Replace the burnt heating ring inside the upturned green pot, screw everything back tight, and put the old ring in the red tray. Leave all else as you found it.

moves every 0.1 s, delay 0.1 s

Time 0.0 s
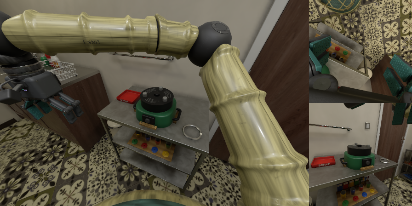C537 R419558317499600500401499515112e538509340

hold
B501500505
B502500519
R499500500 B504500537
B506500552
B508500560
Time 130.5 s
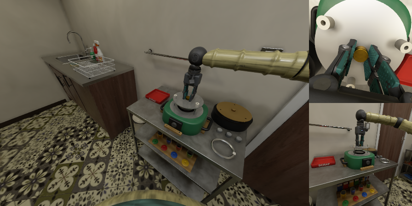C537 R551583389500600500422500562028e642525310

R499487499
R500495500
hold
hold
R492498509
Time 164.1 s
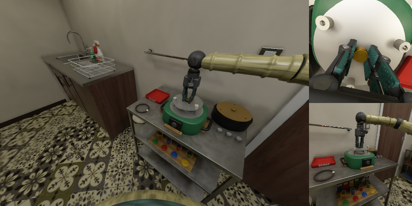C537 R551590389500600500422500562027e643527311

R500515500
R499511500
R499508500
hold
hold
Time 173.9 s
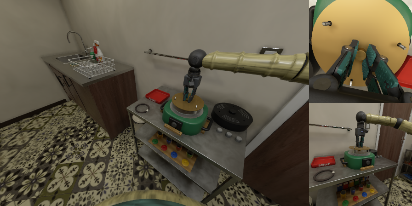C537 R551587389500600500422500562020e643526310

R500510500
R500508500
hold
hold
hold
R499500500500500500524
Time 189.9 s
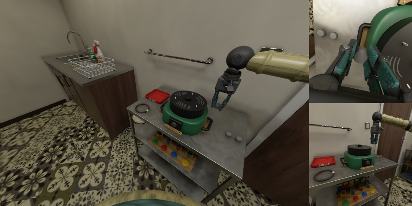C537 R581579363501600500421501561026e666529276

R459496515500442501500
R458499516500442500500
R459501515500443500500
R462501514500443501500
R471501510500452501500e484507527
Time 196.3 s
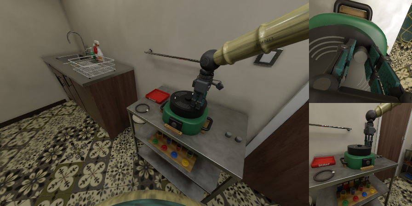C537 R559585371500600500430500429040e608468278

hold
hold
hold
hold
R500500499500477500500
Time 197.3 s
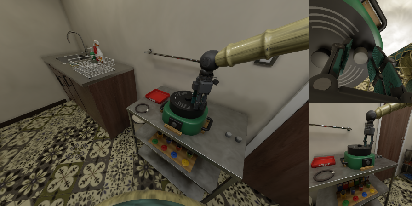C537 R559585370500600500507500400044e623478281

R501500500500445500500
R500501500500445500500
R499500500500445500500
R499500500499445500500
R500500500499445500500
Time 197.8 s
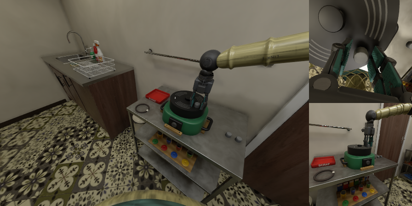C537 R559585370500600500590500457044e637493285

R500500500500445500500
R499500500500446501500
R499500500500447501500e514524508
R500500500500447500500
R500500499500447500500
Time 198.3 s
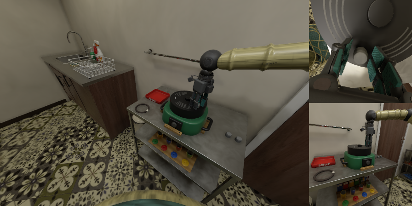C537 R559585371500600500584500554044e646506289

R499500500500448500500
R499500500500448500500
R500500500500447500500
R500500500500447500500
R499500500499447500500e506518507
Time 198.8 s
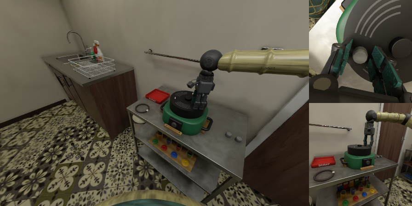C537 R559585370500600501500499600044e650515292

R499500500499447500500
R500500500500447500500
R499500500500447500500
R499500500500447500500
R499500500500447500500
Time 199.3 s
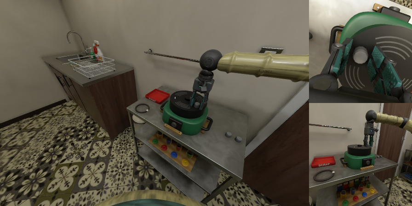C537 R559584371500600500416500554044e653523295

R500500499500448500500
R500500499500448500500
R499500500500447500500e503515506
R499499501500447500500
R500500500500452500500
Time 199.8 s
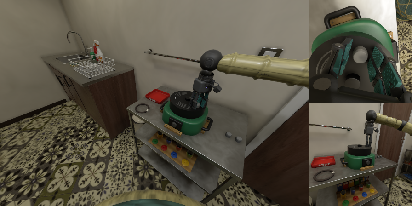C537 R559584370500600500409500459044e655531298

R500500500500472500500
hold
R499500500500499500500
hold
R500500500500500500460
R500499500500500500460
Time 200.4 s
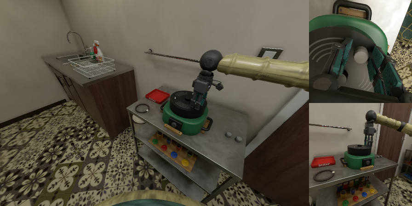C537 R559585370500600500429500430044e656534299

R499499500500500500460
R499500500500500499473
R500500500500505500500
R500500500500524500500
R500500500500544499500
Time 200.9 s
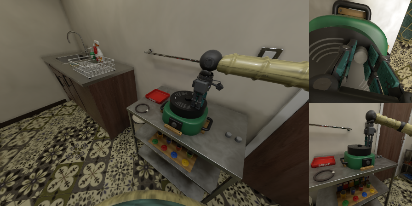C537 R559585370500600500427500432027e656533298

R499500500500552500500e497490497
R499500500500552500500
R499500500500553499500
R499500500500553499500
R499500500500553500500
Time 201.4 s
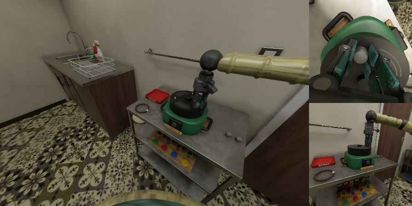C537 R559585370500600500401500516027e654527296

R499500500500554500500e496488497
R499500500500553499500
R499500500500552500500
R499500500500553500500
R499500500500553500500
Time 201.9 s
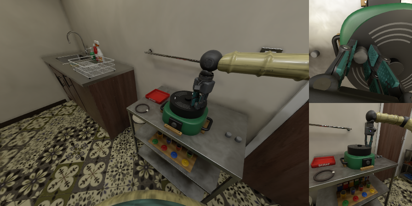C537 R559585370500600500460499592027e652520294

R499500500500553500500
R499500500500553500500
R499500500500553500500e493486496
R499500500499553500500
R499500500500553500500
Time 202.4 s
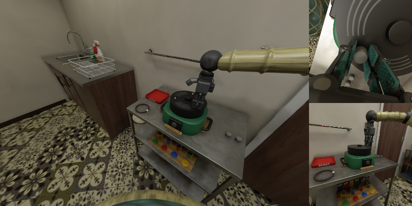C537 R559585370500600501556500583027e649511291

R499500501500553500500
R499500501500553500500
R499500501500554500500
R499500501500555500500
R499500501500555500500
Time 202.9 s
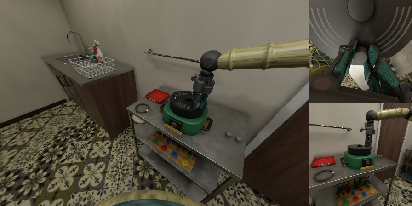C537 R559585370500600500600500497027e643500288

R499500501500556500500
R499500501500556500500e482478493
R499500501500555500500
R499500501500555500500
R499500501500555500500
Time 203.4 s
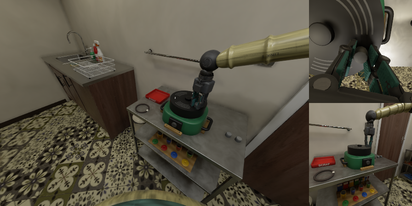C537 R559585370500600500548500412027e633487284

R499500500500556500500
R499500500500556500500
R499500500500556500500
R499500500500549499517
R499500500500527499500
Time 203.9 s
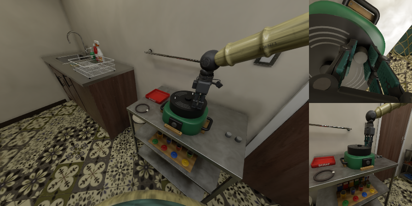C537 R559585370499600500448500415027e615472279

R499500500500509500500
R501499500500501500500
hold
hold
R499500500
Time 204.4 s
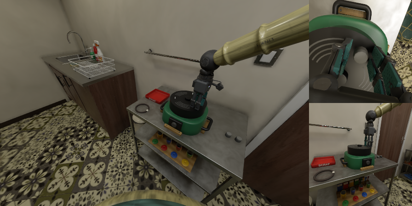C537 R559585370500600500429500430044e610468278

hold
hold
R499500500500477500500
R499500500500453500500
R501501500500445500500
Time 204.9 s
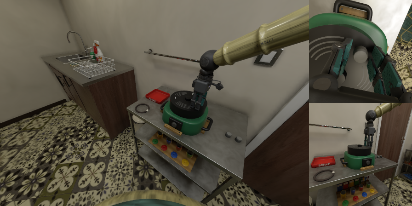C537 R559585370500600500439500421044e613470279

R501501500500445500500
R499500500500445500500
R499500500500444500500
R500500500500444500500
R500500500500445500500
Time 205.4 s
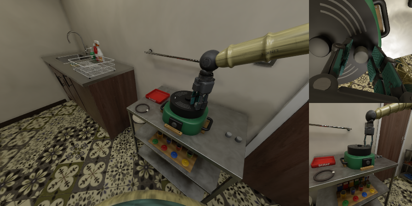C537 R559585370501600500538500407044e631485283

R499500500499445500500
R499500500499445500500
R500500500500445501500
R500500499500444501500e518527508
R500500500500446500500
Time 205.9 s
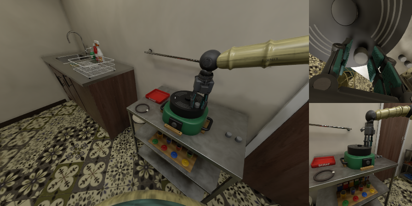C537 R559585370500600500599500486044e642499287

R499501500500446500500
R499500500500447500500
R499500500500448500500
R500500500499448500500
R499500500499446500500
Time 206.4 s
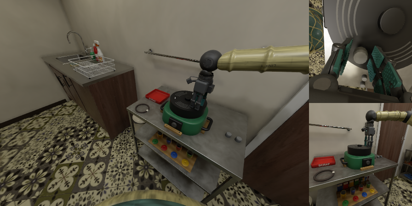C537 R559585371500600500565500576044e648510291

R500500500500447500500
R499500500500448500500e508518505
R499500500500447500500
R500500500500447500500
R500500499500447500500
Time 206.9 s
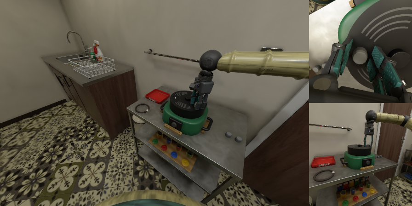C537 R559585371500600500471500596044e652519294

R499500499500447500500
R499500500499447500500
R499500501499447500500
R500500500500447500500e504517506
R500499500500447500500
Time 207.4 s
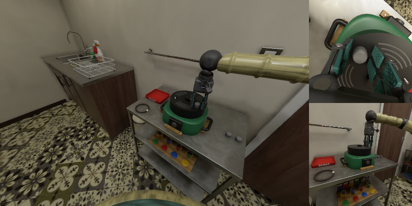C537 R559585370500600500404500527044e654526296

R500500500500447500500
R499500500500447500500
R499500499500452500500
R499500500500472500500
hold
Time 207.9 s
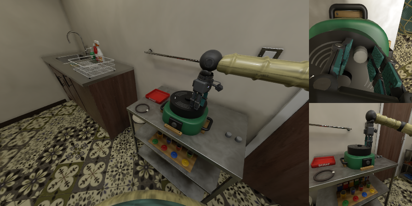C537 R559585370500600500423500436044e656534299

R499499500500499500500
hold
hold
R500500500
R500500499500500500460
R500499499500500500460
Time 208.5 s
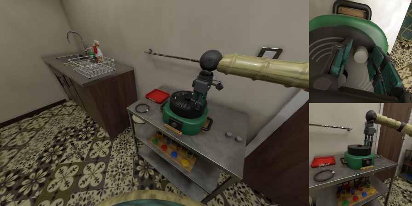C537 R559585370500600500429500430044e656534299

R500499500500500500460
hold
R499499500500504500500
R499500500500522500500
R499500500500542500500
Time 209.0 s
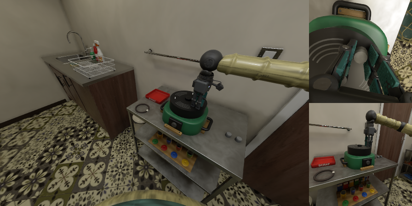C537 R559585370500600500424500435027e656534299

R499500500500551500500e498491497
R499500500500553500500
R500500500500553500500
R500500500500553500500
R500500500500553500500
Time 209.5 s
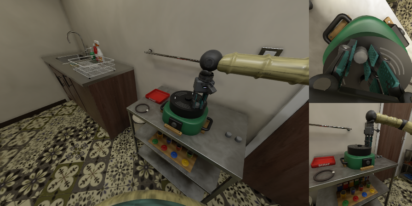C537 R559585370500600500403500524027e655528297

R500500500500553500500
R500500500500553500500e496489497
R499500500500552500500
R499500500500553500500
R500500500500553500500
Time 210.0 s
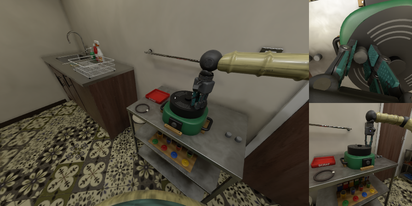C537 R559585370500600500467500595027e652521294

R500500500500553500500
R500500500500553500500
R500500500500553500500e493485495
R500500500500552499500
R500500500500553499500
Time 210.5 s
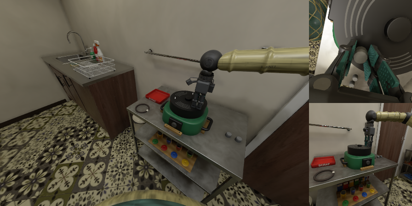C537 R559585370500600500562500579027e649512291

R500500500500553499500
R500500500500553499500
R500500500500554499500e489482495
R500500500500554500500
R500501500500556500500
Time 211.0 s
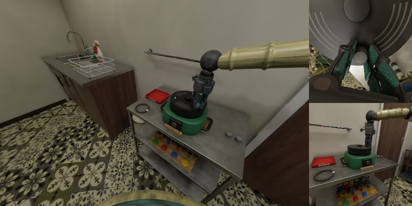C537 R559585370500600500599500490027e644502288

R500501500500556499500
R500501500500555500500
R500501500500555500500
R500501500499556500500
R500501500499556500500
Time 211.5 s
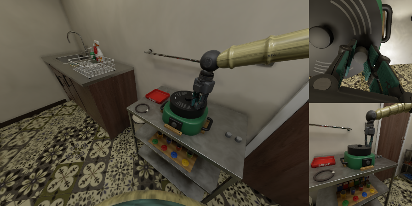C537 R559585370500600500541500409027e634489284

R500501500500556499500
R500501500499556499500
R500501500499555499500
R500501500499549499517
R500501500499530499500
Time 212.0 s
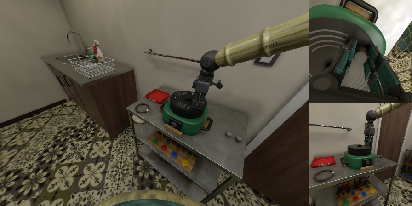C537 R559585370500600501442500419027e618473279

Re493497501
R500499501
hold
hold
hold
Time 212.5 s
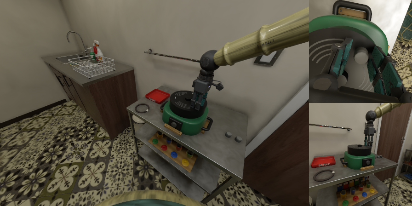C537 R559585370500600500429500430044e612470278

hold
R500500500500496500500
R499500500500477500500
R499500499500456500500
R501501500500446501500
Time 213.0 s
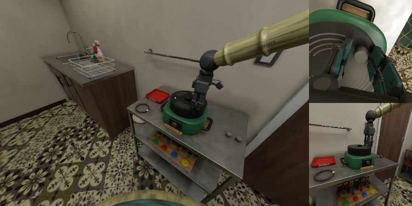C537 R559585370501600500456500410044e619475280

R501500500500444501500
R500500500500446500500
R499500500500445500500
R499500500500444500500
R500500500500445500500
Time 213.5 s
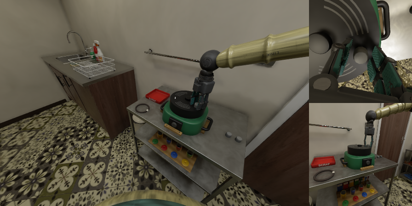C537 R559585370500600500547500412044e633487283

R499500499500444500500
R499500500500445500500
R500500500500445500500
R500500500499445500500
R499500500499446500500
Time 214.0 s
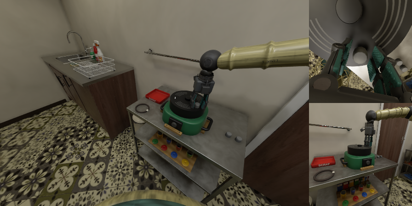C537 R559585370500600500600500496044e643500287

R499500500500446501500
R500500499500447501500e513523506
R500500500500448500500
R499501500500448500500
R499500500500447500500
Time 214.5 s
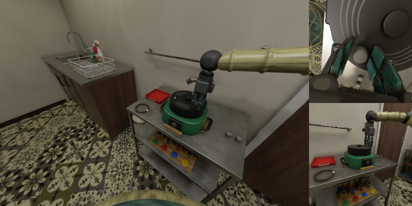C537 R559585370500600500557500582044e649512291

R499500500500446500500
R500500500500447500500
R500500500500448500500
R499500500500447500500e505517506
R499500500499447500500
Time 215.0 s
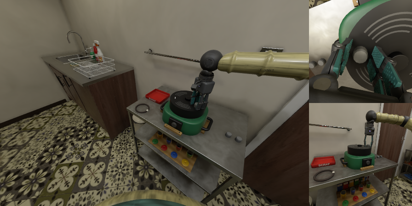C537 R559585370500600501461499592044e652520294

R499500500499448500500
R499500500500447500500
R499500499500447500500
R500500500500448500500
R500500500500448500500
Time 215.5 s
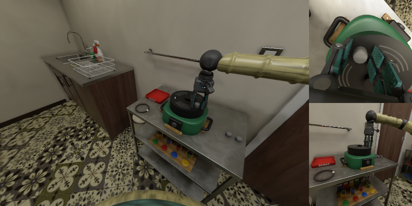C537 R559585370500600500401500517044e654527297

R500499500500447500500e504515505
R500500500500447500500
R499500500500452500500
R499500499500472500500
R499499500500491500500
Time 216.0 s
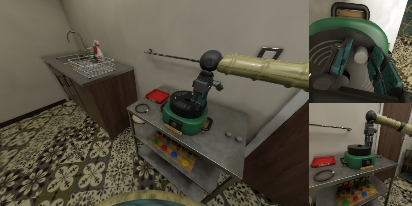C537 R559585370500600500427500432044e656534299

hold
hold
R499500500500500500460
R499500499500500500460
R500500499500500500460
